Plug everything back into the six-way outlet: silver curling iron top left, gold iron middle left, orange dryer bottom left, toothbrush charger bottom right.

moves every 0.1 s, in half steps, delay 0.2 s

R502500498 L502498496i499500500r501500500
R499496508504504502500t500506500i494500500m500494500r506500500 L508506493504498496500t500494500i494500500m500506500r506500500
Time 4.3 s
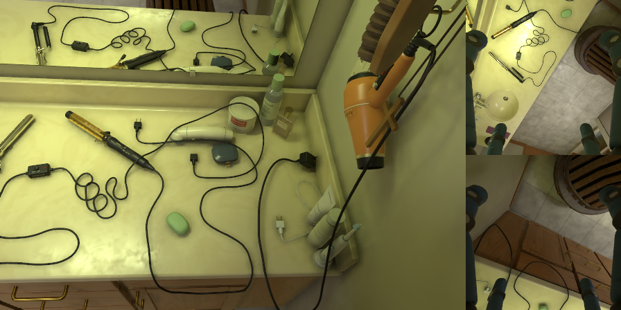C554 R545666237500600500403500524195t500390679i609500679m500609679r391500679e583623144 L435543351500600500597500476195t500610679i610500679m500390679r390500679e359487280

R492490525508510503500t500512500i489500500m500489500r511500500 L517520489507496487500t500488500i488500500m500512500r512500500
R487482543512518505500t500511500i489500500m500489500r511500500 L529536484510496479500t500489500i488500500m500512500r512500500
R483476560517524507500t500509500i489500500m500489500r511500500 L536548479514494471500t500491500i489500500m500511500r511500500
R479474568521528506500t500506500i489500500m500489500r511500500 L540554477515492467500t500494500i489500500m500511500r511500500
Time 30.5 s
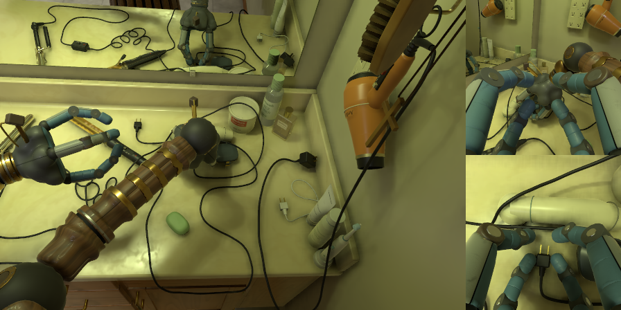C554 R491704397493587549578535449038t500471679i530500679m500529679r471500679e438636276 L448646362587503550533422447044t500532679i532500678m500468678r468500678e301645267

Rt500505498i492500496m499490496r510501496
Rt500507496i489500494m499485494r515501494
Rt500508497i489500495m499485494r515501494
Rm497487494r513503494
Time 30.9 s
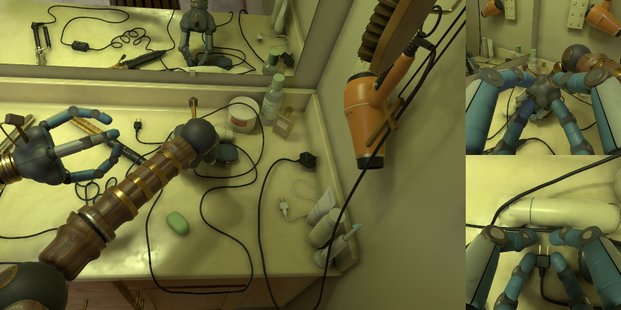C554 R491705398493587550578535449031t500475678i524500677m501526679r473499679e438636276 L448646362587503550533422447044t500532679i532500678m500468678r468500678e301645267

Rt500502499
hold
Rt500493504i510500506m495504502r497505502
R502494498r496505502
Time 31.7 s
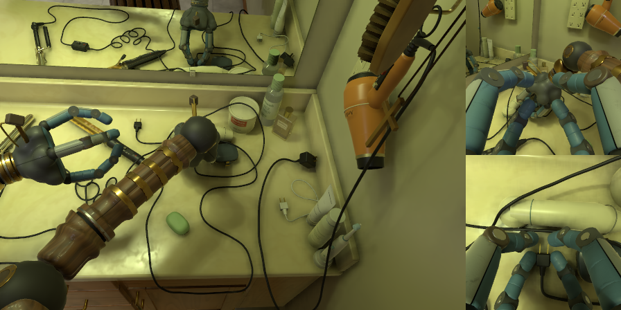C554 R491702397493587550578536449030t500477679i523500678m502526680r473498680e438636276 L448646362587503550533422447044t500532679i532500678m500468678r468500678e301645267

R514428495500518498500r504504498
R519430492498528496500m496495498r505503498
R523432492498532496500m497494498r506502498e471460508
R525434492500534496500m497493497r507502497e473458508
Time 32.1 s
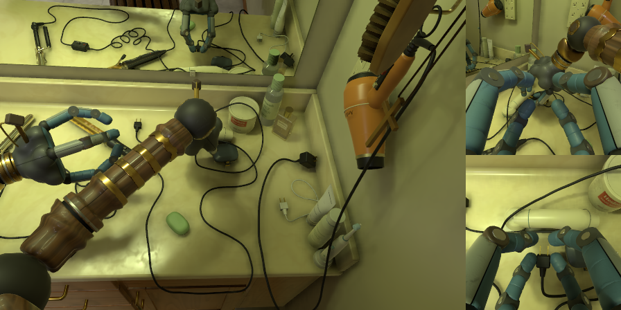C554 R493687397499587550573535441033t500476679i523500679m499529681r472501681e433630277 L448646362587503550533422447044t500532679i532500678m500468678r468500678e301645267

R525436490500536496500m497492497
R523436490502536494500r508503497 L504498498t500497500i498500501m500502501r502500501
R525438492504536494500m497492496r508503496 L522498502504500498500t500494500i496500501m500504501r504500501
R525438492504534494500m496492496r509503496 L543498509508498493500m500505500r505500500
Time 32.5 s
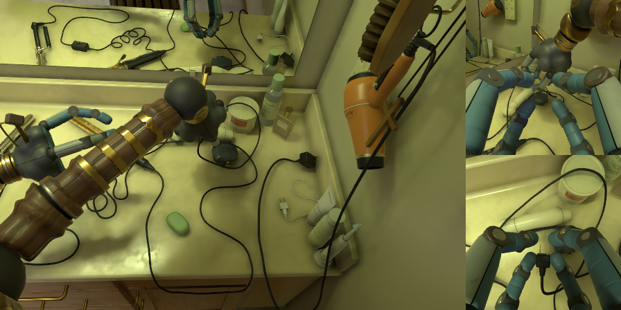C554 R499673395514586548556533424031t500476679i523500679m500527680r473500680e427622278 L448646362587503550533422447044t500532679i532500678m500468678r468500678e301645267

R525438492504534494500m496491496 L566498517509496489500t500495500i494500500m500506500r506500500
R525438490506534494500r509504496 L580500522511496487500t500494497i490500496m500510496r510500496
R525438490508534493500 L590500521513496485500t500499500i497500500m500502500r502500500
R523436492508534493500m495491496r509505496 L590498523515494485500i499500500
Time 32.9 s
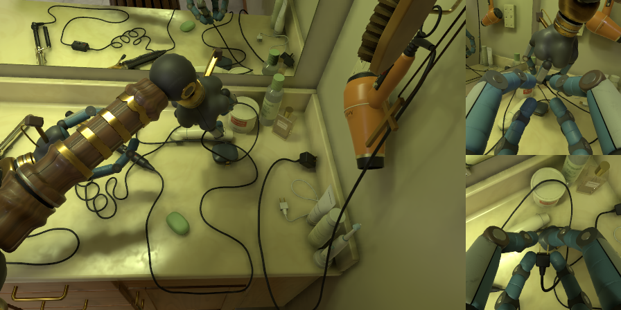C554 R504661394528585545539533414030t500476679i523500679m501526679r474499680e423616279 L456646365586496551530423443034t500526679i528500679m500473679r473500679e311653269

R523438490508534493500m494491496 L590498523515492485500m500498501
R525438490510534493500r509506496 L590500523513494487500
R525442492510532493500r510506496e499482510 L588500521513494487500i501500500
R521446492510528493500m493491496e501482512 L580498520513494487500e589522529
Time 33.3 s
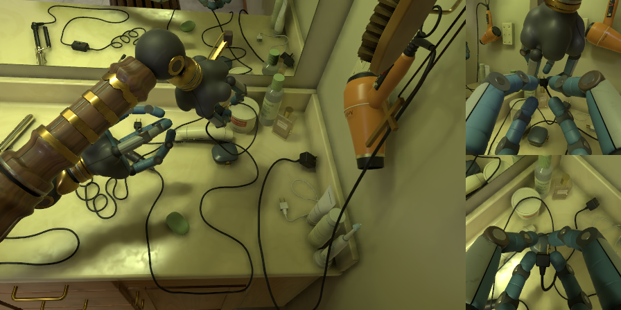C554 R510646392545580541514538409029t500476679i523500679m501525679r475499679e421612279 L478645371583480552523427436030t500525679i524500679m500476679r475500679e332664274

R517456493508522493500m493490496r510506495 L563500513509494489500e570512525
R514464495506518496500r510507495 L545498509505496492500e552506518
R508480495504510498500 L524498504504496496500e531504510
Rm492489495r510507495 Le512502505
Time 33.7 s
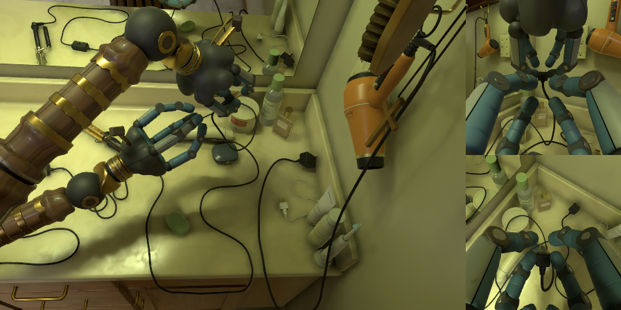C554 R515635391555575536498544410029t500476679i523500679m501525680r475499679e420608281 L493645376579469553519431431030t500525679i525500679m500476678r475500679e350669281

L502498498500500500500
Rm492489494r511508495
hold
Rm491488494
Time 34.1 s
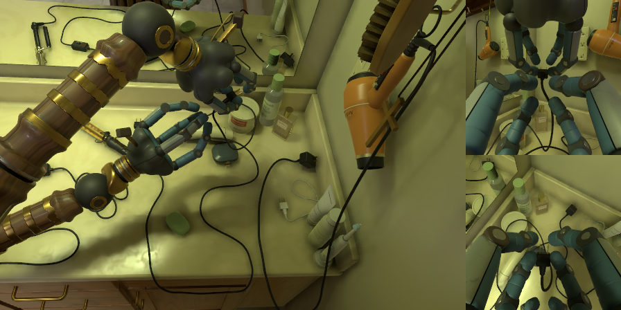C554 R516633391557574535496545411029t500476679i523500679m501525680r475499679e421608281 L495645377578467553519431430030t500525679i525500679m500476678r475500679e353669282

R502498496
Rr511509494 L500498496
L498498498
R500498496m490488494r512509494
hold
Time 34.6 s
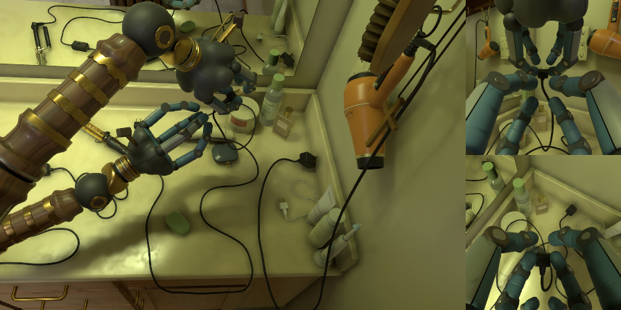C554 R516633391557574535496545411029t500476679i523500679m501525679r475499679e421608281 L495645376578467553519431430030t500525679i525500679m500476678r475500679e353669282

R502498496m490487493r512510494
L502498496
Rm489487493 L506500498502502498500t500501500i501500500m500498500r499500500
Rm489487493r513510494 L514502499505504492500
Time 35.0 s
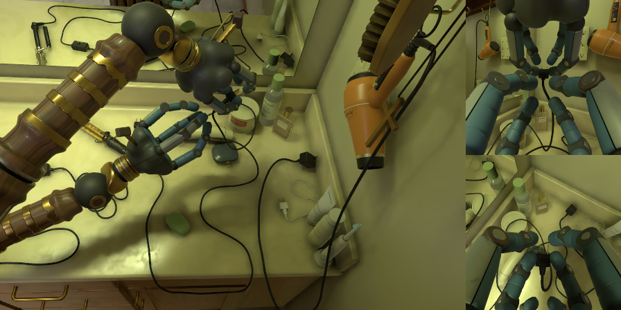C554 R516633391557574535496545411029t500476679i523500679m501525679r475499679e420608281 L495645377578467553519431430030t500525679i525500679m500476678r475500679e353669282

Rr513511494 L520504502507506485500e512478551
L522504502509508483500e520476555
Rm489486493 L524500504507508487500
Rr514511493 L525492506505504492500
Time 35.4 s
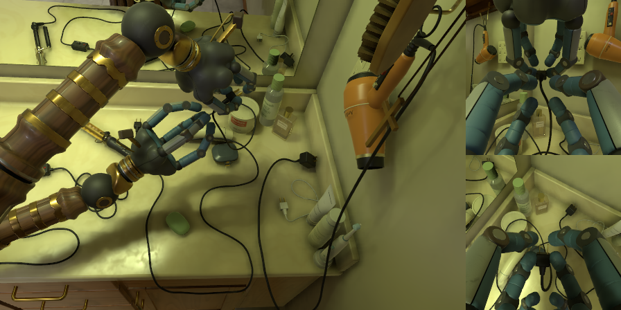C554 R516633391557574535496545411029t500476679i523500679m501525679r475499679e420608281 L497645377577461550513432428032t500526679i526500679m500474678r474500679e354666288

Rm488486493 L525488508
L521488508
Rm488485492r515511492 L517490509
Rr515512492 L515492509500500502500
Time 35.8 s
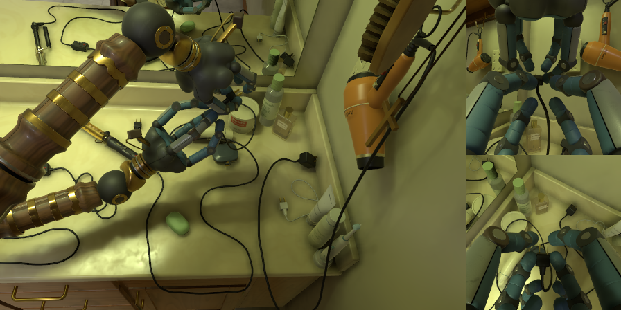C554 R516633391557574535496545411029t500476679i523500679m501525679r475499680e420608281 L502644379576453545505435424032t500526679i526500679m500474678r474500679e359663296

Rr516512492 L515492511502498502500t500497500i497500500m500504500r503500500
L511494515504496504500t500494497i492500496m500507497r508500496
L509494513506496504500t500498500i499500500m500501500r502500500
Rm488484491r516512491 L507494511506498504500t500496501i496500501m500503501r504500501
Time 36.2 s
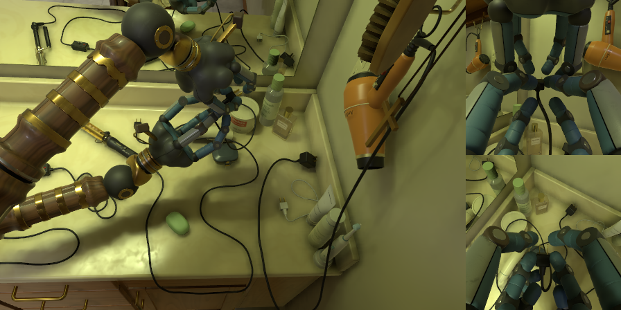C554 R516633391557574535496545411029t500476679i523500679m501525679r475499679e420608281 L506643382576454545506435424032t500525679i525500679m500474679r474500679e362662299

Rr517512491 L507494510t500498501i499500502r501500502
L509494507t500495500i497500501m500503501r504500500
Rm488484491r517513491 L508496503500498500500t500496500i496499501m500505500r505500500
Lt500493497i491499496m500510495r511500495
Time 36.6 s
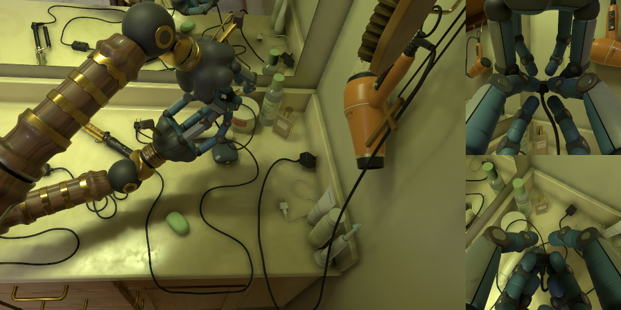C554 R516633391557574535496545411029t500476679i523500679m501525679r475499679e421608281 L507642385576453545508438422023t500520679i520501679m500478679r479500679e364661302

Rm487483491r516514491 Lt500499500i500499501m500502500r501500500
Li501499500m500501500r500500501
Rr517514491 L502498498t500498502i503499502m500501502r497500502
Rr517515491 Lm500503501
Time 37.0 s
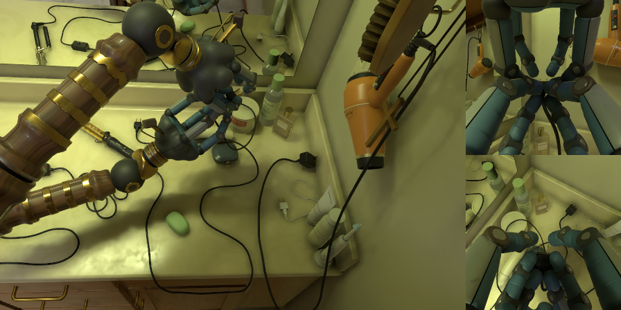C554 R516633391557574535496545411029t500476679i523500679m501525679r475498679e420608281 L508642386576453546509438422009t500514677i514501677m500486677r486500677e365661301

Lt500495500m500504500
Lt500494500m500505500
R502498496500500500500r517516490 Lt500495497i496499498m500505497r505500497
Rm486482490 Lt500487491i482499489m500519488r519500489
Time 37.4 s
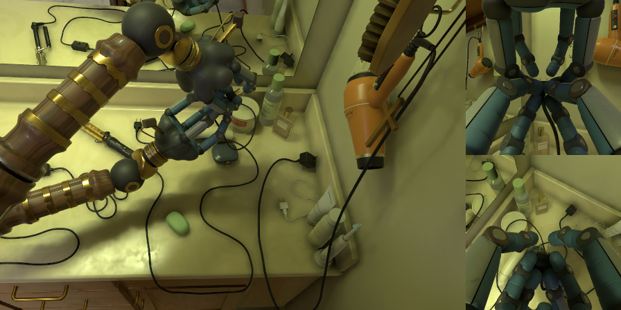C554 R516633391557574535496545411029t500476679i523500679m501525679r476498679e420608281 L508642386576453546509438422008t500513680i515501678m500486679r484500679e365661301

Lt500479484i471500480m500531477r530500480
Lt500480487i475500483m500528481r524500484
Rr518516490 Lt500483489i479500486m500524484r520500487
Rr518517490
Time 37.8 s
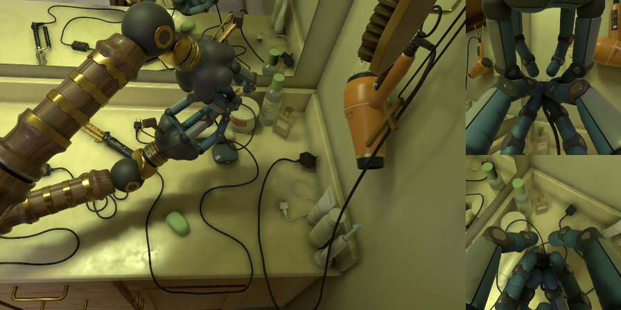C554 R516633391557574535496545411029t500476679i523500679m501525679r475499679e420608281 L508642386576453546509438422003t500511678i512500677m500488678r489500676e365661302

Rm486481490
hold
Rr518517489
Rm486481489
Rm486480489r519517489
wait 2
Rt500495500i505500500m485485489r514518489
Rt500490500i510500500m485491490r507518490
Ri510500500m485493490r506518490
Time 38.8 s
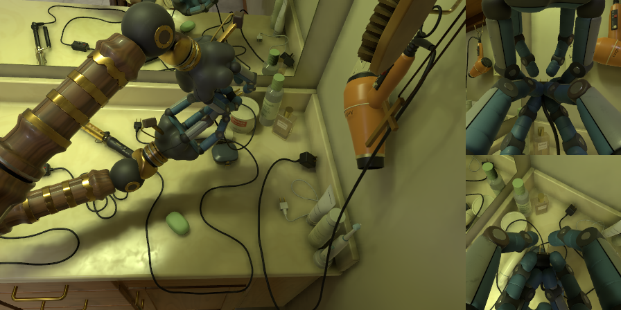C554 R516633391557574535496545411029t500476679i523500679m501525679r475499679e420608281 L508642386576453546509438422003t500511678i512500676m500488678r489500676e365661302

R500500496m486494491r505518491 Lt500480487i476500483m500527481r523500484
Rm487494493r505517493 Lt500478486i473500481m500530478r526500482
Rm488494495r505516495 Lt500476484i470500478m500533475r529500479
Rm489495496r505515496
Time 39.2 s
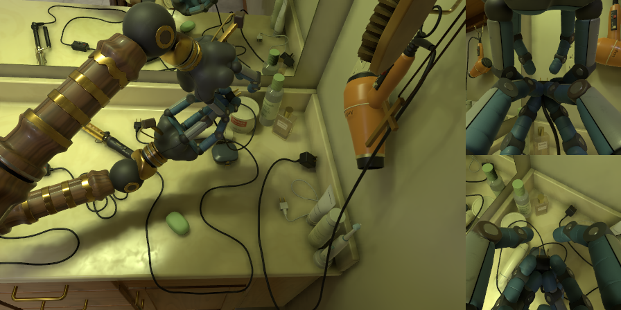C554 R516633391557574535496546411042t500467679i533500679m497528675r471502675e421608281 L508642385576453546509438422003t500511678i511500676m500488678r489500676e365661301

Rm490495497r504514497
Rm491496498r504514498
Rm492496499r503513499
R495490492m493497500r503513500
R493468492m493497500r502512500
R493446489m494497499r503510499
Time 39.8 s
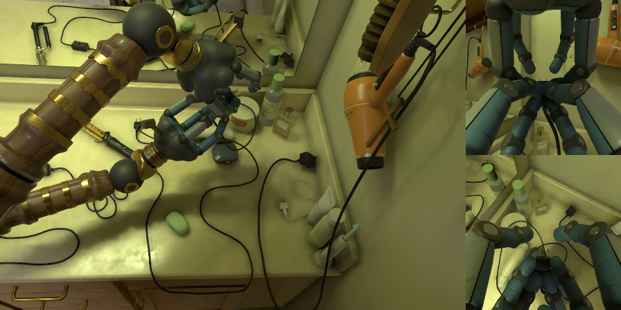C554 R516633391557574535496546411044t500466679i534500679m496530676r470503676e421608281 L507642385576453546509438422003t500511678i511500676m500488678r489500676e365661301

R499428482500500502500m495496499r505509498
R515438467502502502500m503499500r504501498e490466507
R540470443506504506500m509504502r498492501 Lt500481487i476500483m500527481r523500484
R558500425509504507500m510505502r496490502 Lt500483489i479500486m500524484r520500487
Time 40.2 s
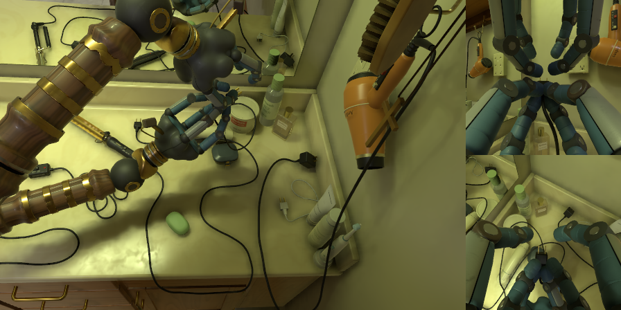C554 R515623389557574536496546411043t500466679i534500679m490529676r470514677e419603282 L508642386576453546509438422003t500510678i511500676m500488678r489500676e365661302

R566516419509504507500r496489502
R564524419507504508500e504516496 L512490499500502502500
R560530421505504508500e504514498 L528476504498508506500
R556534423504502506500e508518499 L549460508497514510500
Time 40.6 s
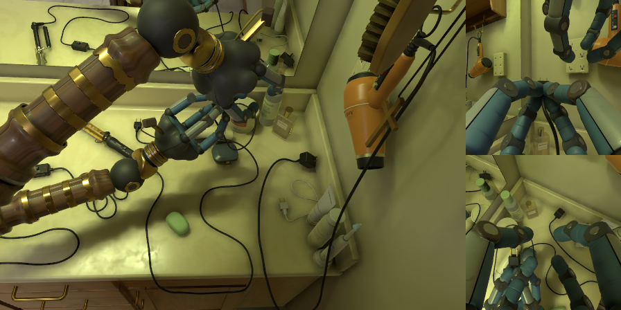C554 R526621375554575539491550414047t500466679i534500679m499533678r468504678e417603280 L508642386576453546509438422003t500511678i512500676m500488678r489500676e365661302

R555538428502502506500 L567446513495518514500t500482488i477500485m500526482r522500485
R547536436500502506500 L577438516495520518500t500480486i474500482m500529479r525500482
R536530451500502504500 L582434518495522518500t500477485i471500480m500532477r528500480
R524520468 L581434516493522519500t500476484i470500478m500533475r529500479
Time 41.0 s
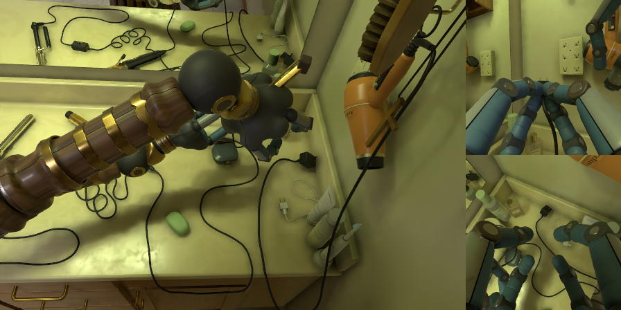C554 R538629359551576541488553416048t500466679i534500679m500534679r467500679e418607279 L518634388583460539506437423003t500511678i512500676m500488678r489500676e368653312

R511508483 L573438514495520518500e541394583
L567444513495518516500e544390575
L565448511495516514500
L563448511495516514500
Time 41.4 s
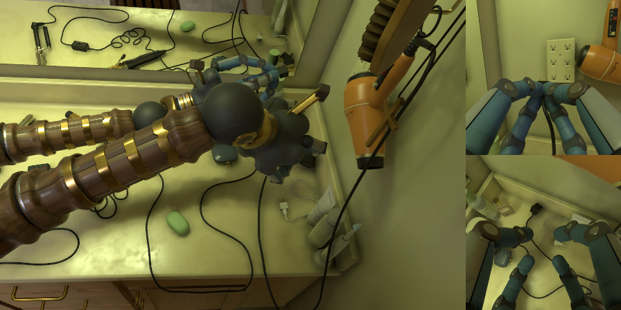C554 R544633352550577540486553416048t500466679i534500679m500534679r467500679e420610279 L535621392592472526502435424003t500510678i511500676m500488678r489500676e375632332

L563448511495516516500
L563448513495514516500
L563450513495514516500
L557454510497514514500
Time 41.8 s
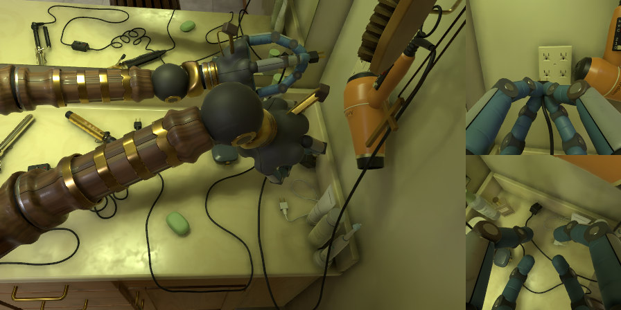C554 R543633352550577540486553416048t500466679i534500679m500534679r467500679e419610279 L549611395597483515500432427003t500510678i511500676m500488678r489500676e385606345

L547458508497510512500
L528474504499506508500t500479486i473500481m500530478r526500481
Lt500477484i471500478m500533475r529500479
Lt500480486i474500482m500529479r525500482
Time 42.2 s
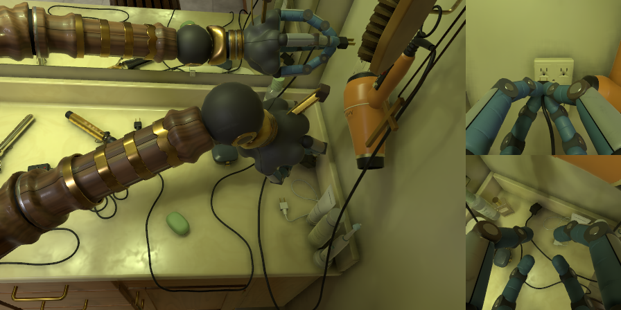C554 R544633352550577540486553416048t500466679i534500679m500534679r467500679e419610279 L562602398600493506499430429003t500510678i511500676m500488678r489500676e401580349

Lt500483489i479500486m500524484r520500487
L500498496
hold
hold
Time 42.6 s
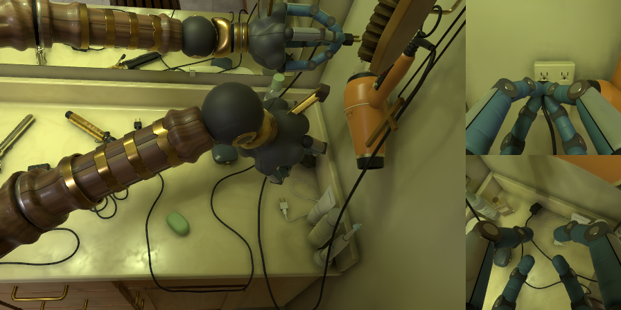C554 R544633352550577540486553416048t500466679i534500679m500534679r467500679e419610279 L563601398600494505499430429003t500510678i511500676m500488678r489500676e402577349

L502498494
hold
hold
L516500497498498502500
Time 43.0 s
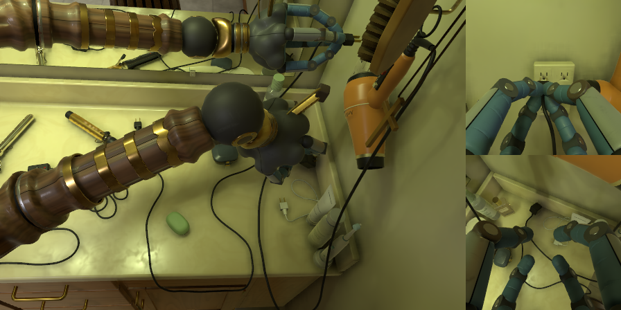C554 R544633352550577540486553416048t500466679i534500679m500534679r467500679e419610279 L563600398600494505499430429003t500511678i511500677m500488678r489500676e402577349

L532500496498496502500
L536500495t500482488i477500485m500526482r522500485
L532500494498498500500t500483489i479500486m500524484r520500487
L524498496
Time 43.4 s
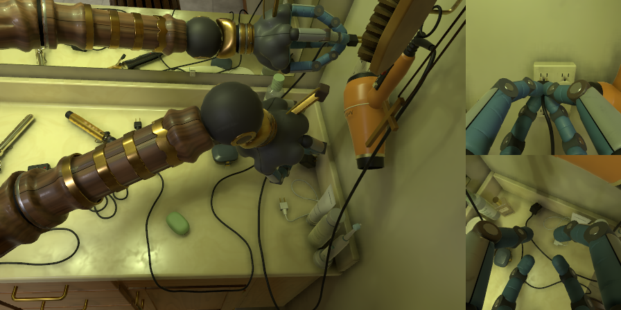C554 R543633352550577540486553416048t500466679i534500679m500534679r467500679e419610279 L566601398600495506501429430003t500511678i511500677m500488678r489500676e406577348

L518498497
L512498499
L512498495
L516498497
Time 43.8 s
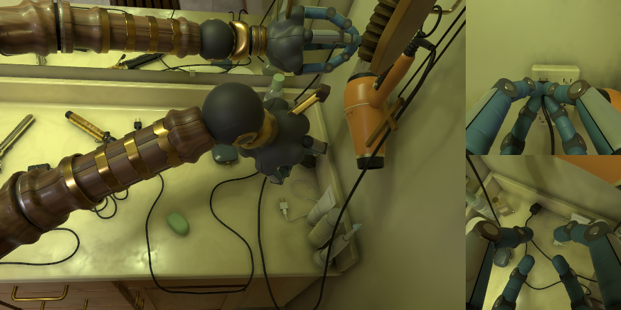C554 R544633352550577540486553416048t500466679i534500679m500534679r467500679e419610279 L572601398600495507502428430003t500511678i512500677m500488678r489500676e412577347

L522498498
L530498498t500481488i476500484m500527481r523500484
L536500499500498502500t500479486i473500481m500530478r526500481
L536500499t500476484i470500478m500533475r529500478
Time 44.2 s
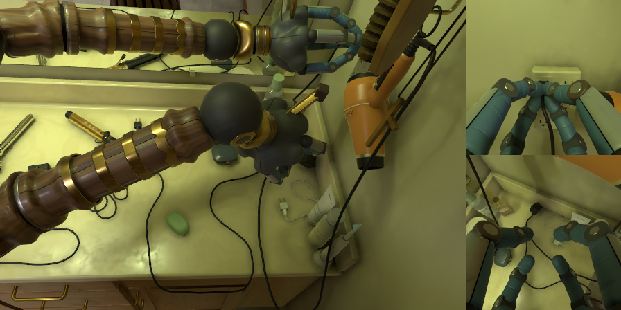C554 R543633352550577540486553416048t500466679i534500679m500534679r467500679e419610279 L574601398600495507501428430003t500511678i511500676m500488678r489500676e415577345

hold
L520500500
L508500497
L500500498
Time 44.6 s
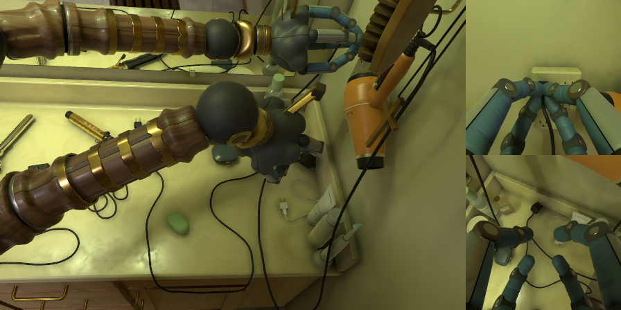C554 R542633352550577540486553416048t500466679i534500679m500534679r467500679e420610279 L574600398600495507502429430002t500510678i511500676m500488678r489500676e417577345

L498500496
L500500494
hold
L502500494
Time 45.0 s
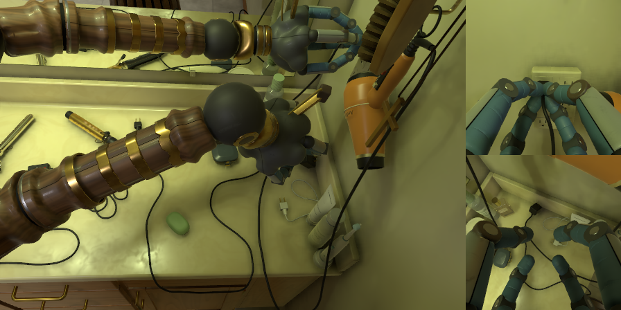C554 R544634352550577540486553416048t500466679i534500679m500534679r467500679e420610279 L574601398600496507502428430003t500510678i511500676m500488678r489500676e414577346

hold
hold
L500500496t500477484i471500479m500532476r528500479
L500500496t500486489i481500486m500522484r518500487
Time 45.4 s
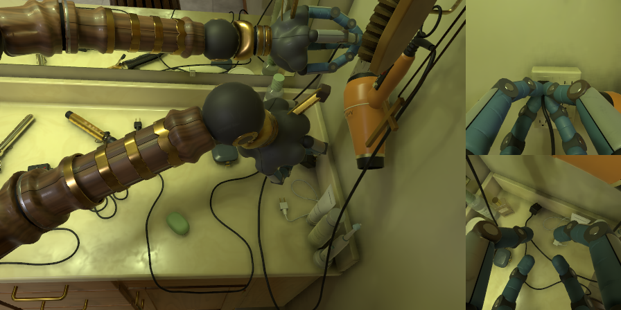C554 R544633352550577540486553416048t500466679i534500679m500534679r467500679e420610279 L574601398600496507502428430003t500510678i511500676m500488678r489500676e413577346

Lt500502497i499500497m500502496r500500498
Lt500512500i511500502m500489500r488500502
L498498496t500513501i513499503m500487501r486500503
L494498496t500512502i513499504m500486503r486500504
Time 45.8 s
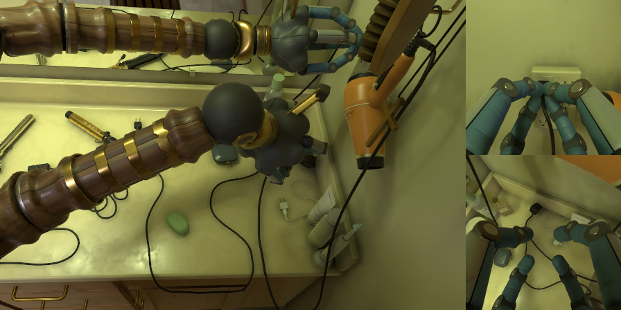C554 R544633352550577540486553416048t500466679i534500679m500534679r467500679e419610279 L574601398600496507502428430004t500512677i512501676m500488677r489500676e414577346

L474496496t500505501i506500502m500494502r494500502
L449498494t500500501m500499501r499500501
L429498495i499500500r501500500
L421498494t500499500
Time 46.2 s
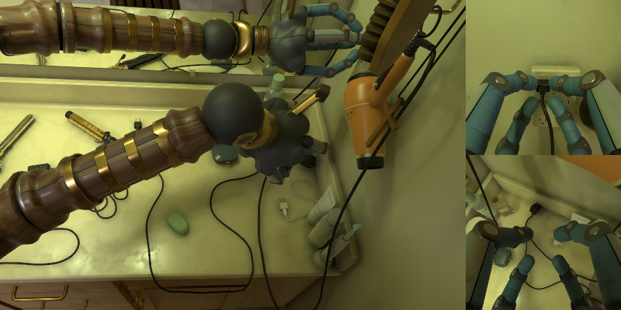C554 R544633352550577540486553416048t500466679i534500679m500534679r467500679e419610279 L572601398600496508503429430031t500525679i525500679m500475679r475500679e411577347

L419502494498500500500e419510512
L419506492
L413512493498498498500
L405514493496496498500
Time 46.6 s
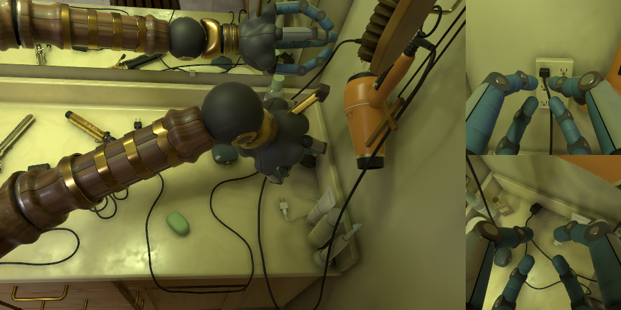C554 R543633352550577540486553416048t500466679i534500679m500534679r467500679e419610279 L555601397600496508503428431028t500524679i524500679m500476679r476500679e392579351

L399522494494494500500
R498500500 L397524492494492498500
R481510512498494500500 L397528492492492499500
R462522525494486502500 L397528492492492499500
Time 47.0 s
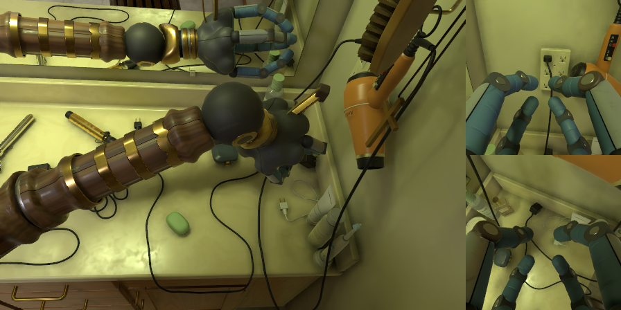C554 R544633352550577540486553416048t500466679i534500679m500534679r467500679e420610279 L534604397599496513506426433028t500524679i524500679m500476679r476500679e369585350

R443534539490480503500 L397528492494492498500
R430544548488476501500 L397530494494492498500
R424546552488474501500 L397530494494492498500e413532459
R422546552488472503500 L397528494492492499500e414528455
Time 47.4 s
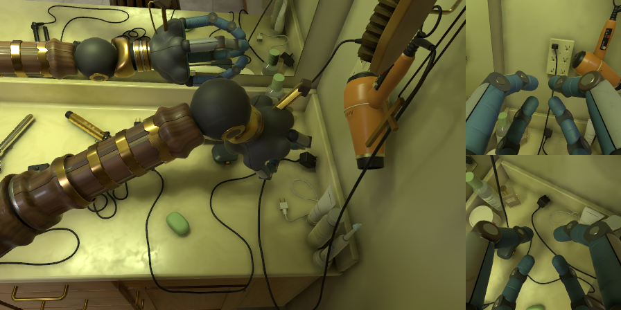C554 R535638358545579541493549413048t500466679i534500679m500534679r467500679e418611276 L511610396598496520509422438028t500524679i524500679m500476679r476500679e346597343

R422546554490472503500 L397528494492490501500e416514454
R422548554490472503500 L399528494494490500500e420504454
R422548552490472503500 L399528492494492498500e424502452
R422546552492472503500 L397530494492492499500e426494452
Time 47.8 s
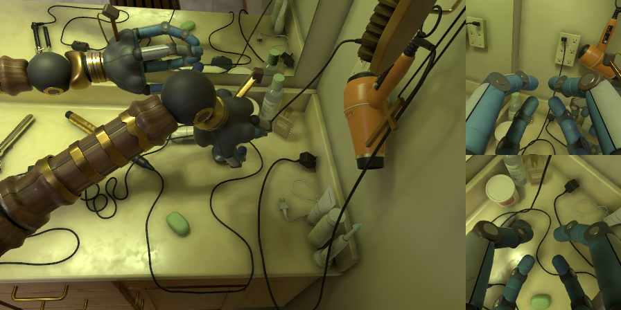C554 R517649370537583542511541409048t500466679i534500679m500534679r467500679e416614273 L488616395596496528513419443028t500524679i524500679m500476679r476500679e327604332

R422546554492470505500 L395530494492492499500e430488451
R422546554492470505500 L395528494494492498500e432482449
R422546554494470502500 L397528494494490498500e438478451
R422548554496470502500 L397528496494490498500e440474451
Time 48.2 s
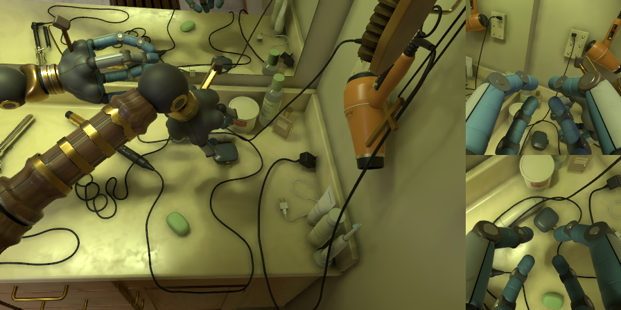C554 R499660382526587542530534411048t500466679i534500679m500534679r467500679e416615272 L465623394594497535516416448028t500524679i524500679m500476679r476500679e309606319

R424546554496472502500 L397528494494492496500e444472452
R424546554496472504500 L397528494494492496500
R422544554496470504500 L397528496494490498500
R422544554498470504500 L403526496494492498500
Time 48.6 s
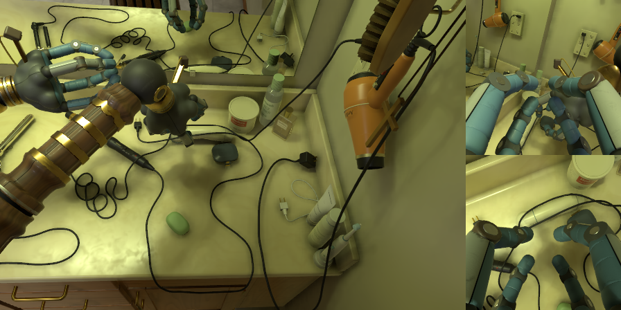C554 R481671395516589542548530418048t500466679i534500679m500534679r467500679e419616274 L442629393591496542518413453028t500524679i524500679m500476679r476500679e295603306

R422546554500470504500e528496530 L421520496494494498500
R424546556500470504500e533492534 L446514496496496500500
R426544554500470504500 L474508498498498500500
R430540552500472504500 L494502498
